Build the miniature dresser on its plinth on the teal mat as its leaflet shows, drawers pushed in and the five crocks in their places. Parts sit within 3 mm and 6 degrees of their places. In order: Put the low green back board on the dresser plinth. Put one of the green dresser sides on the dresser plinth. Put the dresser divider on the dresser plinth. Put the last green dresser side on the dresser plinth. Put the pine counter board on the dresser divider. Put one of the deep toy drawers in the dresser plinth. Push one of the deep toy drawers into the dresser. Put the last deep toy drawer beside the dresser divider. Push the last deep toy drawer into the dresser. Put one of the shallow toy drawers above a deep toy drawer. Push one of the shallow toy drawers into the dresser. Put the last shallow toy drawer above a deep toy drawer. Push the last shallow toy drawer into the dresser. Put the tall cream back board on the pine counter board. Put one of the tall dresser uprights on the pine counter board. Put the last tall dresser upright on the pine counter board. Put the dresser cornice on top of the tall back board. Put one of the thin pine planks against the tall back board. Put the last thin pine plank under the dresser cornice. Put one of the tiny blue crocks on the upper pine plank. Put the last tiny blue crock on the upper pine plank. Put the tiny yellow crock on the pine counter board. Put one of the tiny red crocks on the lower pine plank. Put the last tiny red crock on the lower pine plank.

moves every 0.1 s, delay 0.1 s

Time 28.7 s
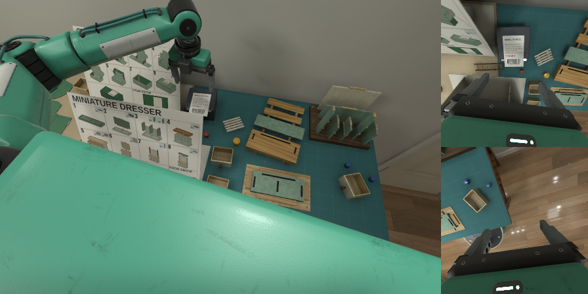C563 R648627277499600499595500469110e652547188 L475626374500600500595500468110e388580340

R499499499 L499499499
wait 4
R500499498e501506500
Re501508499
hold
hold
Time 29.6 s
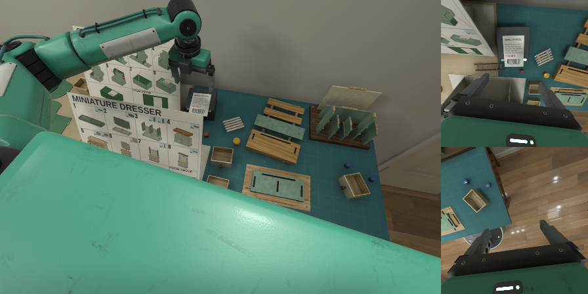C563 R648628277499600500595500469110e652548187 L475626374500600500595500468110e388580340

R499500499500501500500e501506501
Re501507500
hold
Re501506501 Le501500500
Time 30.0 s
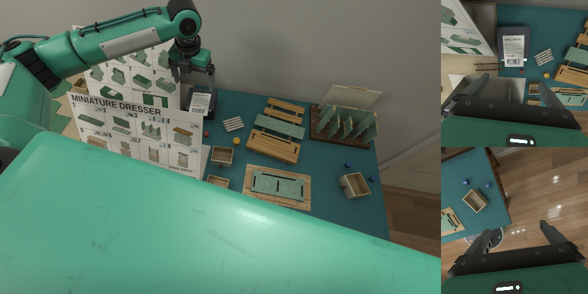C563 R648627277499600499595501468110e652549187 L475625374500600500595500468110e388579340

R499500500
hold
R499500500500499500500
hold
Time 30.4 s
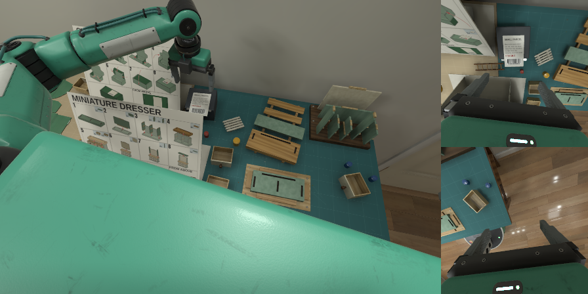C563 R648627277499600499595501468110e652550187 L475625374500600500595500468110e388580340

hold
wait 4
R498498499
Re500505501 Le501500500
R498498499
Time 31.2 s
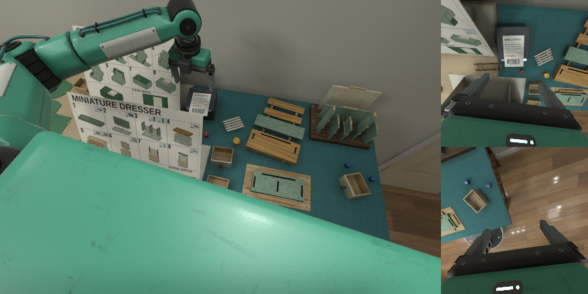C563 R648627277499600500595501469110e652551186 L475625374500600500595500468110e388580340

hold
hold
R498499501500501500460
R496500511500503500460
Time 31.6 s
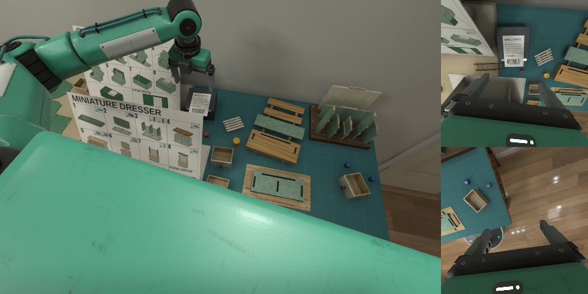C563 R647627277499600500595501468096e652552187 L475625374500600500595500468110e388580340

R493501523500507500460
R489503539500512500460 L499500500
R485504551500517499464
R483505557500522499500e509515560
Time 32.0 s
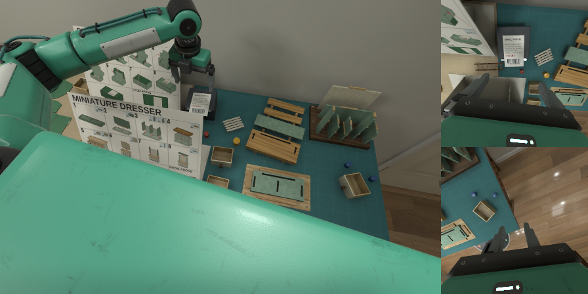C563 R643629294499600499588500452026e656558203 L475625374500600500595500468110e388580340

R483504559501525500500e504514563
R483503560501527500500e500514561
R482505559501529500500
R482505559501529499500
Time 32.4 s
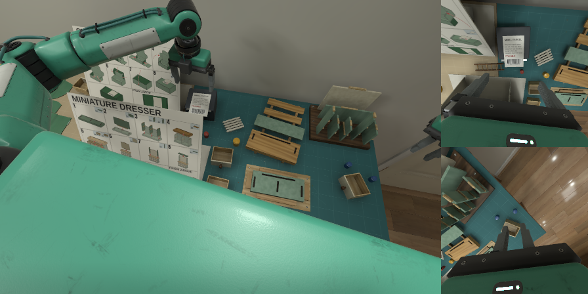C563 R636632320499600500561500421026e656564230 L474626374500600500595500468110e388580340

R482505560500529499500
R482505560501530500500
R483505560501529500500
R483506559501529500500
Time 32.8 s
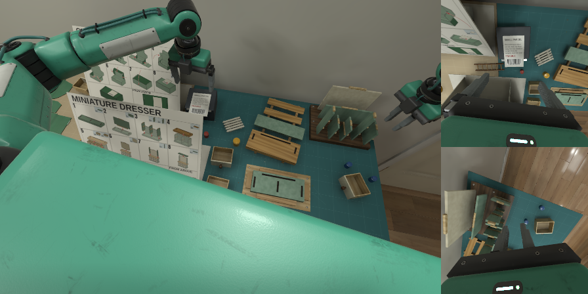C563 R628634347500600499521499402026e648569256 L474626373500600500595500468110e388580339

R483508558501528499500
R485512552501523499500
R488517544501517500500
R492524528501511500500
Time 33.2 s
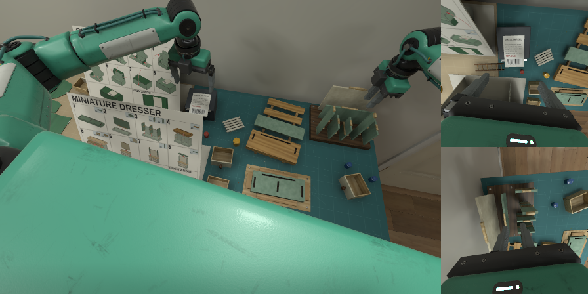C563 R622640370500600499486499401026e634573278 L474626373500600500595500468110e388580339

R497529513501506499500
R500528504
R501523500501501500500
R500512499
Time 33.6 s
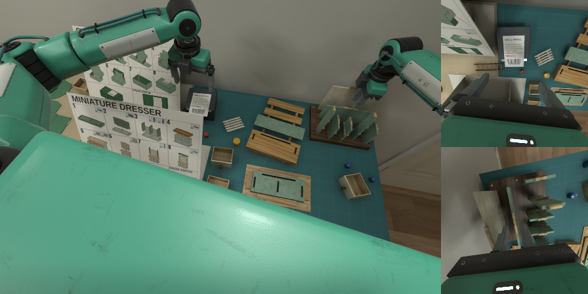C563 R620652374500600500480500402026e629579283 L474626373500600500595500468110e388580339

R500504498
hold
hold
hold
hold
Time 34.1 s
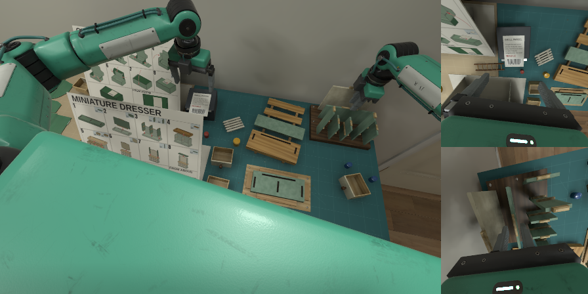C563 R621653374500600500480500402026e629579283 L474626373500600500595500468110e388580339

R501499499
hold
hold
hold
R499506498
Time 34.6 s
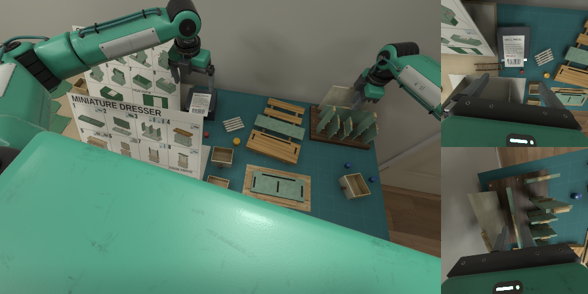C563 R621653374500600500480500402026e629579283 L474626373500600500595500468110e388580339

R498513498500499500500
R498516498
R499514499
R499508499
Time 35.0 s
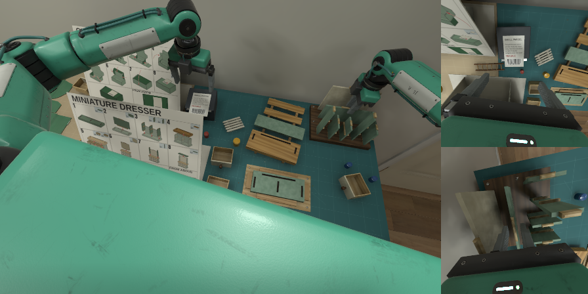C563 R620660374500600500481500402026e627582283 L474626373500600500595500468110e388580339

hold
R500499498
hold
R500499499500500500474
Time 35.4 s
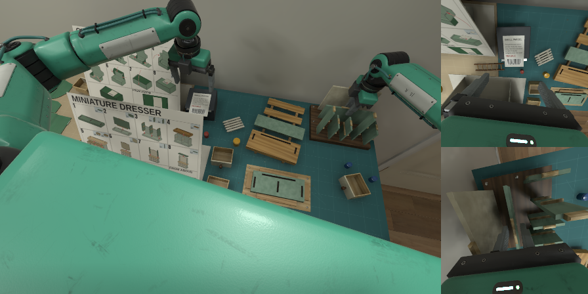C563 R620660374500600500481500402026e627583283 L474626373500600500595500468110e388580339

hold
hold
hold
R500497499
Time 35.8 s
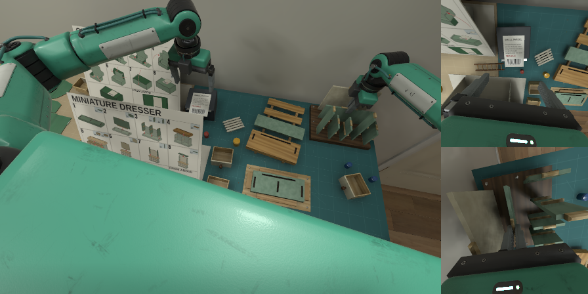C563 R620660374500600500481500402005e627583283 L474626373500600500595500468110e388580339

R500490499
R498482499
R491476500
R481474502
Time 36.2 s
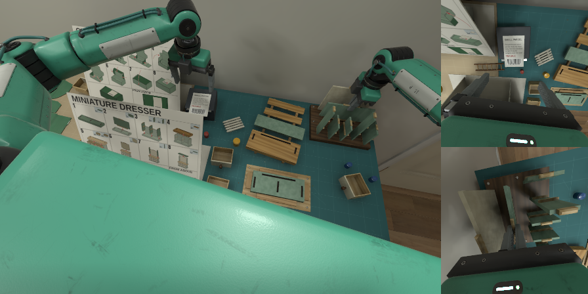C563 R619654374500600500481500402005e628580283 L474626373500600500595500468110e388580339

R465480507
R450488510
R441491511
R438491511
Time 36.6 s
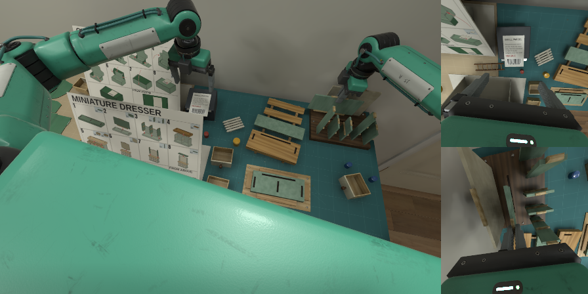C563 R599648378500600500480500402005e623578289 L474626373500600500595500468110e388580339

R437491506
R438491498
R442492484
R449493469
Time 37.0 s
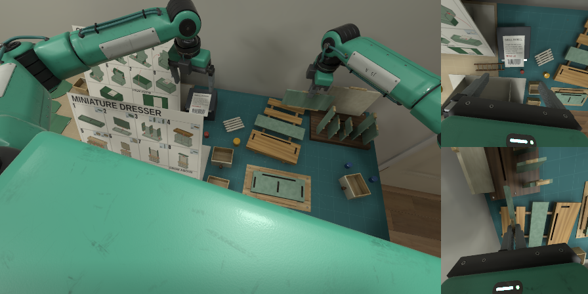C563 R572644377501600500481500402005e615578295 L475626373500600500595500468110e388580339

R461494454
R473496444
R482497438
R486498436
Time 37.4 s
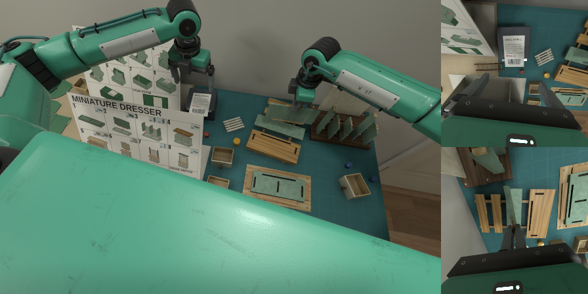C563 R558642355501600501481501402005e623580288 L475626373500600500595500468110e388580339

R488498435
R488498436499501500500
R488498438
R489499441e512504483
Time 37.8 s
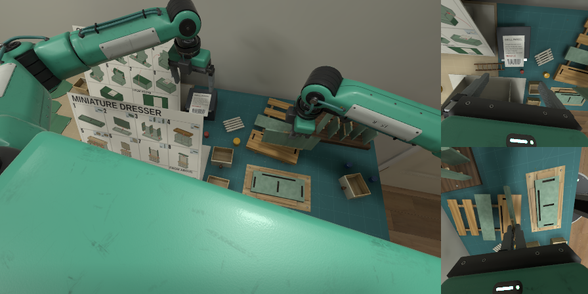C563 R552641328501600501480501402005e631583279 L475626373500600500595500468110e388580339

R492501452e509502487
R494504466
R497509480
R499512490
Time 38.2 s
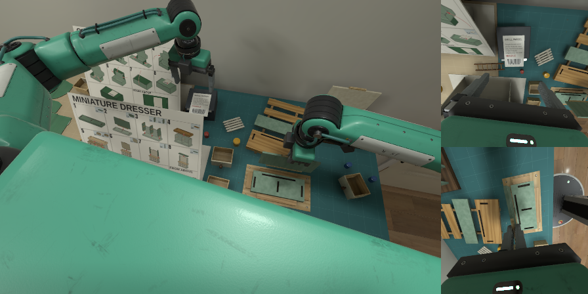C563 R549644312501600500480500402005e634585275 L475626374500600500595500468110e388580339

R500508496
hold
hold
hold
R500510497
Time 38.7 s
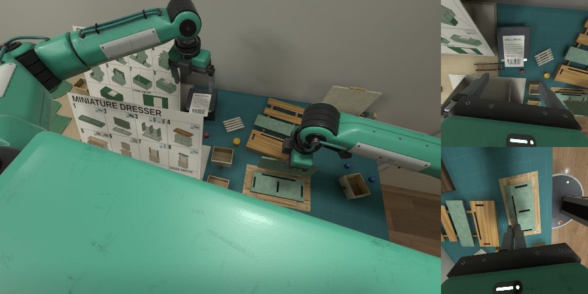C563 R549646311501600500480500402005e634586274 L475626373500600500595500468110e388580339

R499522496
R499524497
R500520498
R500511498
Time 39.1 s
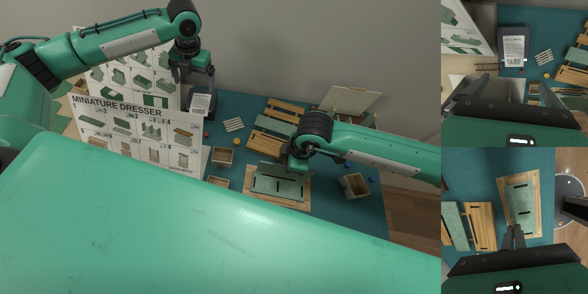C563 R549655311501600499480500402005e632591272 L475626373500600500595500468110e388580339

R500503498
hold
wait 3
R500500500
R500501500
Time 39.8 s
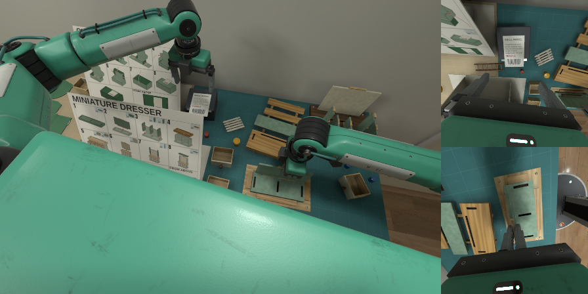C563 R549657310501600500480500402005e632591272 L475626373500600500595500468110e388580339

R500501499
R500502499
R500504499
R500505499
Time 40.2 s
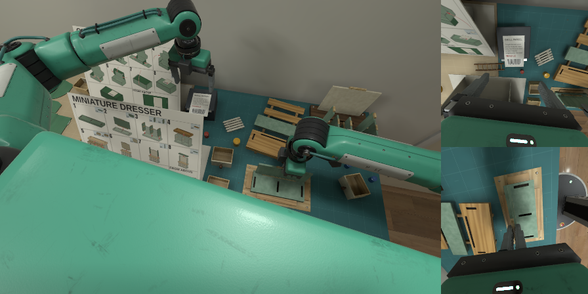C563 R549658311501600500480500402005e632592272 L475626373500600500595500468110e388580339

R500507498
R500505499500500500500
R500504499
hold
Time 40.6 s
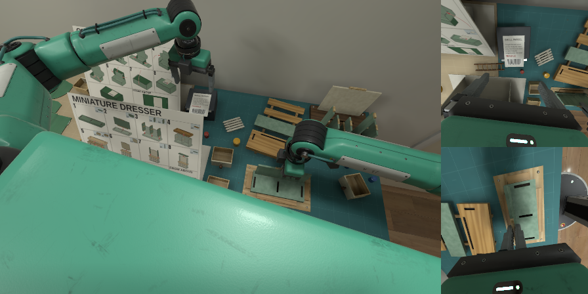C563 R549660311501600500480500402005e632593272 L475626373500600500595500468110e388580339

R500499499
hold
hold
hold
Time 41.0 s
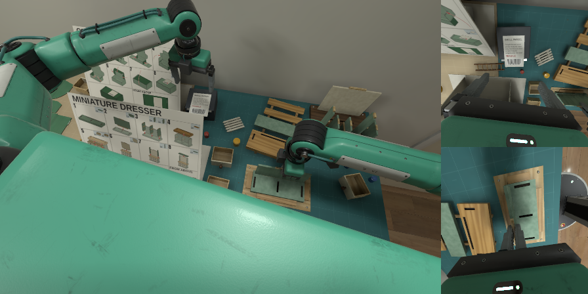C563 R549660311501600500480500402005e632593272 L475626373500600500595500468110e388580339

hold
hold
R500500498500500500521
hold
hold
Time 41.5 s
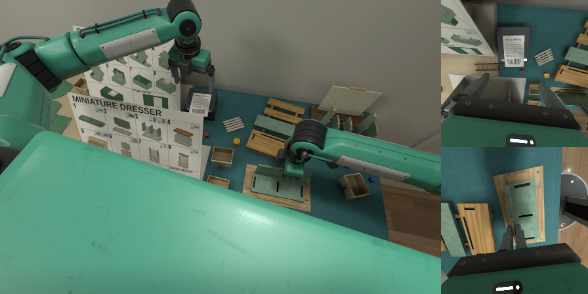C563 R549660310501600500480500402026e632593272 L475626373500600500595500468110e388580339

hold
R501498499
R501489499
R500477499
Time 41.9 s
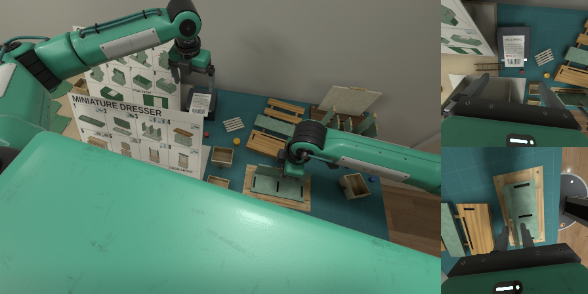C563 R549659310501600500480500402026e632592272 L475626373500600500595500468110e388580339

R501465501500503500500
R504456503500506500500
R512459508500510500500
R520468514500514500500
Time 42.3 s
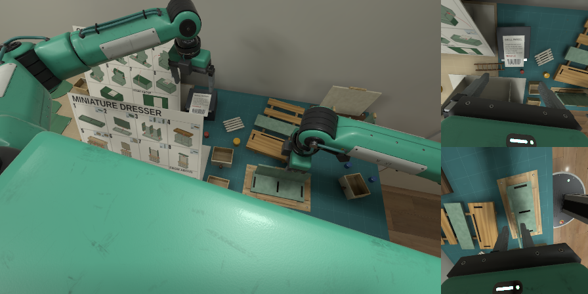C563 R550643312501600500474500403026e635585273 L475626373500600500595500468110e388580339

R526479520500520500500
R531486525500526500500
R538492531500532500500
R544496536500536500500
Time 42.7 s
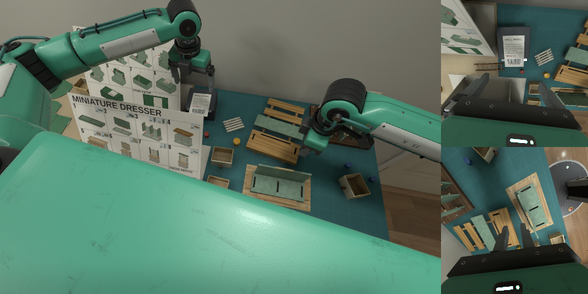C563 R562635322501600500443500418026e639580269 L475626373500600500595500468110e388580339

R548498539500537500500
R548499540501536500500
R548500540501536500500e501495501
R547501539501536500500
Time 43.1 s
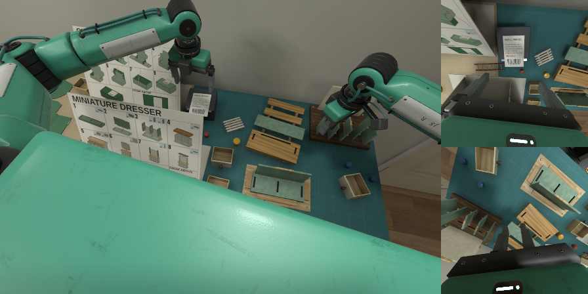C563 R583635340500600499408499461026e640579267 L475626373500600500595500468110e388580339

R540502533501531500500
R531504525501525499500
R525509520501519499500
R522514518501513499500
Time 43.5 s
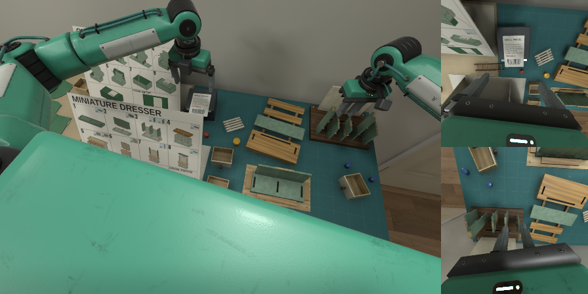C563 R599636354499600499400500505026e639579270 L474626373500600500595500468110e388580339

R516522513501509499500
R509531508501507500500
R503532503500504500500
R501525500
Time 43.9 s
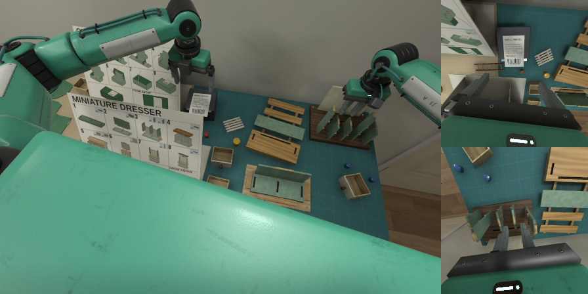C563 R606648359499600499402499519026e636584271 L474626373500600500595500468110e388580339

R500515499
hold
hold
R499506499
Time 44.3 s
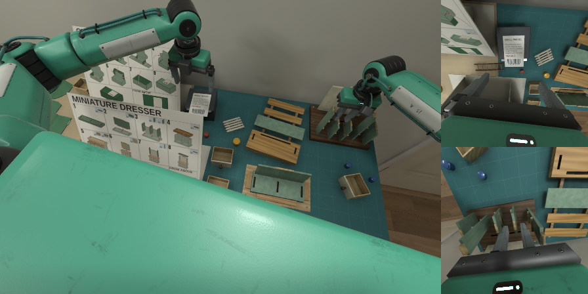C563 R606653359500600499402500519026e635586271 L474626373500600500595500468110e388580339

R499514500501501500500
R500517500
R500515499
R500508498
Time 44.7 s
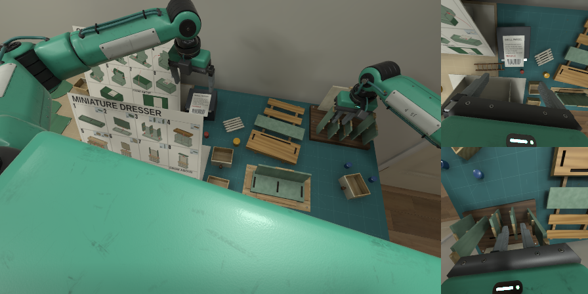C563 R606660359500600500402500520026e634588272 L474626373500600500595500468110e388580339

R500502498
hold
hold
R500499499500500500474
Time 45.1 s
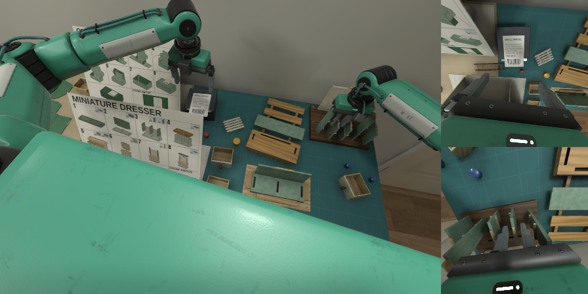C563 R606661359500600500402500520026e634589271 L474626373500600500595500468110e388580339

hold
hold
hold
R500495499
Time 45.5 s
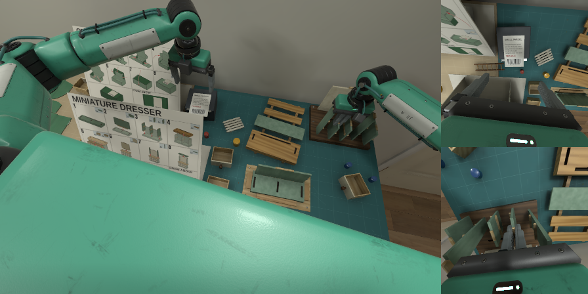C563 R606661359500600500402500520005e634589271 L474626373500600500595500468110e388580339

R500488498
R499480493
R496475485
R494474472500499500500
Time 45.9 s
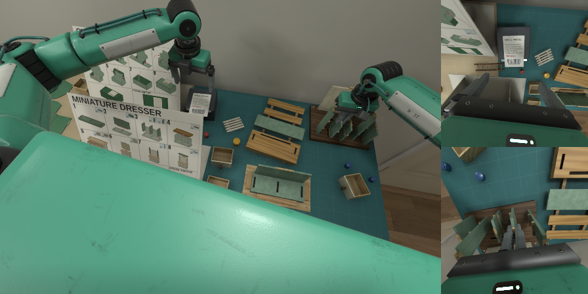C563 R605654356500600500402500520005e637586269 L474626373500600500595500468110e388580339

R491476456500498500500
R490483447500488500500
R489491447499472500500
R490496452499462500500
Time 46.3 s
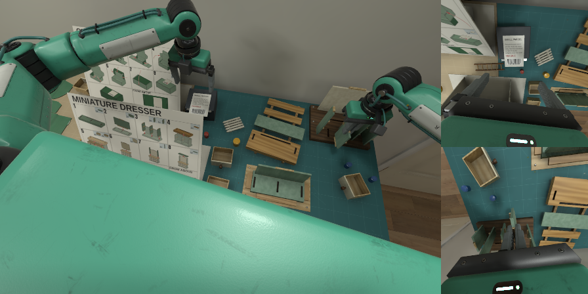C563 R601646336500600501400500499005e646582254 L474626373500600500595500468110e388580339

R491499457499459500500
R491501460499459500500
R492500462499459500500
R493500464499459500500e508490480
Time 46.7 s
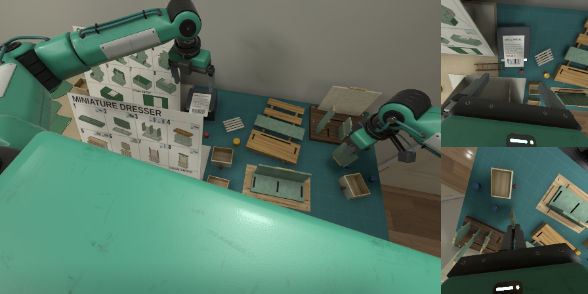C563 R597646318500600501420500440005e651578242 L474626373500600500595500468110e388580339

R493500465499459500500e507489482
R492499467499459500500
R491499470500459500500
R490500473500459500500
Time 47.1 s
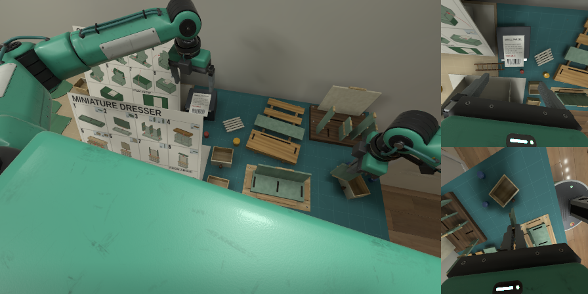C563 R594646304500600500471500404005e654574234 L475626374500600500595500468110e388580340

R489500475499459500500
R488500478499460500500
R487499480500460500500
R486499483500463499500
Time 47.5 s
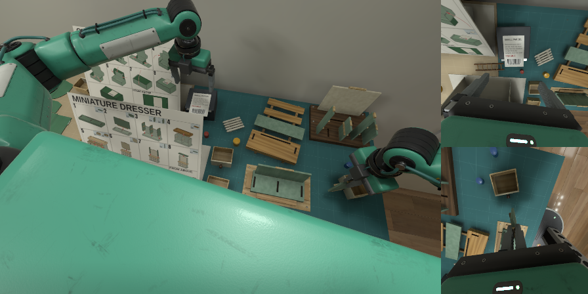C563 R588646293500600500539500408005e654573230 L475626374500600500595500468110e388580340

R486499486500469499500e500498505
R483500488499469500500e499500509
R477500488499465500500e498503514
R471500490499463500500e495506523
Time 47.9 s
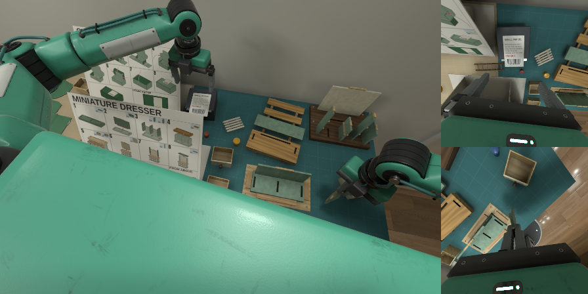C563 R581646289500600500575500434005e654573233 L475626374500600500595500468110e388580340

R466499496500463500500e492509532
R467500501500468500500
R475503504500477500500
R485506507500487500500
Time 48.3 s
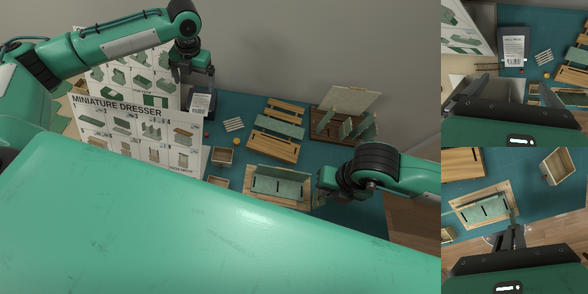C563 R568647288500600499597500476005e650577247 L475626374500600500595500468110e388580339

R493511509500495500500
R498510508
hold
R500500500
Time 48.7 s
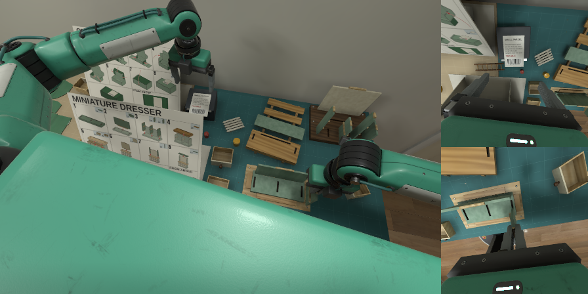C563 R566650292500600499598500480005e648580250 L475626374500600500595500468110e388580339

hold
hold
R501504507
R502510514
R502513513
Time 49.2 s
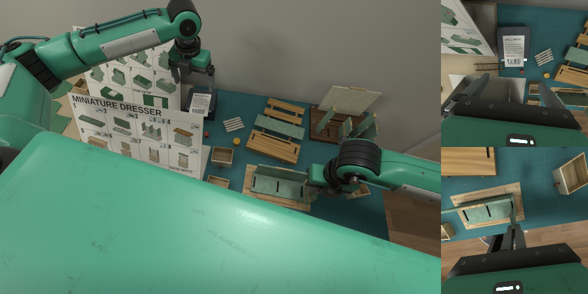C563 R567652294500600499598500480005e647581252 L475626374500600500595500468110e388580340

R501512509
R500507504
R500502500
hold
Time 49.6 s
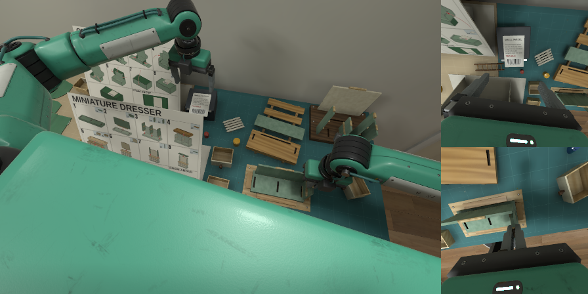C563 R567656298500600499598500480005e646582253 L475626373500600500595500468110e388580339

hold
hold
R500500500
hold
R500501500
